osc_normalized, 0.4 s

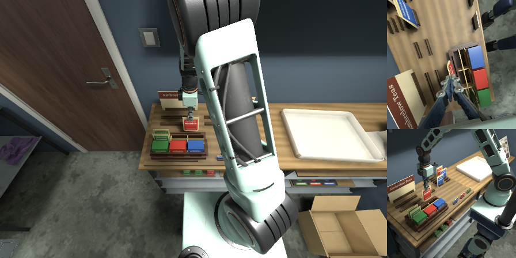R 476 149 998, 1 0 -100, -100 0 -1, 0. Base. Head 0 55. Camera -8 135 1581, 57 0 -82, 0 -100 0

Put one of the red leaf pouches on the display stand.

[-0.231, 0.233, 0.010, 0.000, 0.000, 0.000, 1.00, 0.000, 0.000, 0.000, 0.000, 0.000]
